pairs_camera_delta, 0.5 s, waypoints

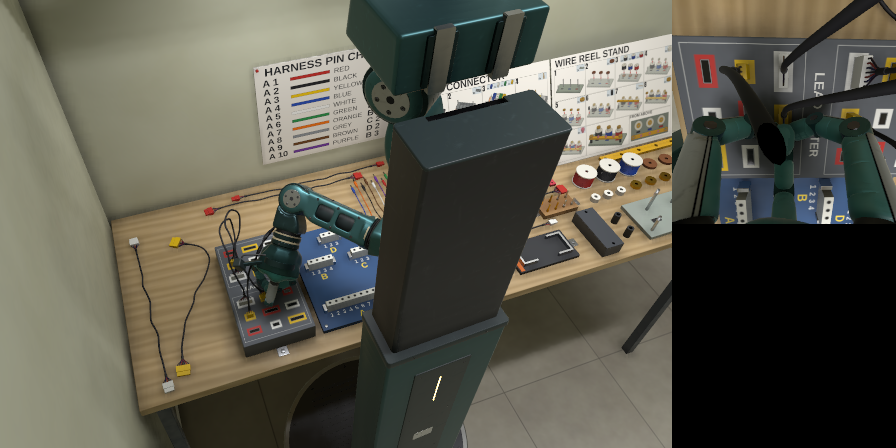R -144 157 1323, -24 69 68, 15 -67 73, 9, tips 0 -14 137, 11 6 136, 11 -6 124. Base. Camera 1924, 2 -67 -75

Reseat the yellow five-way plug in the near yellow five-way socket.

position x=+3 y=+6 z=+7 rotation rx=+0.0 ry=+0.5 rz=-0.3 grip=-7 thumb thumb_x=+0 thumb_y=+16 thumb_z=-12 index index_x=-22 index_y=-13 index_z=-20 middle middle_x=+0 middle_y=+0 middle_z=+0 | base forward=+0 left=+0 turn_left=+0.0
